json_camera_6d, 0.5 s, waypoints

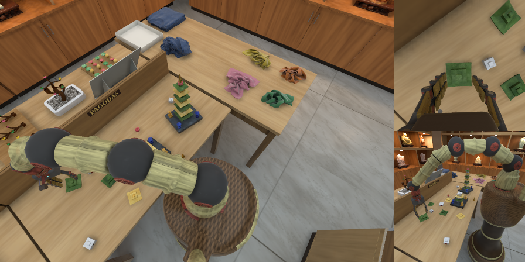R -706 267 980, 1 50 87, 93 -33 18, 68. Base. Camera 1832, 1 -50 -87
{"arm": {"position": [-0.706, 0.267, 0.980], "rotation": [-0.376, -0.802, 0.463, 0.926, -0.332, 0.178], "gripper": 0.068}, "base": [0.000, 0.000, 0.000]}

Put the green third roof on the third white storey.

{"arm": {"position": [-0.707, 0.268, 0.983], "rotation": [-0.376, -0.804, 0.461, 0.927, -0.328, 0.183], "gripper": 0.069}, "base": [0.000, 0.000, 0.000]}
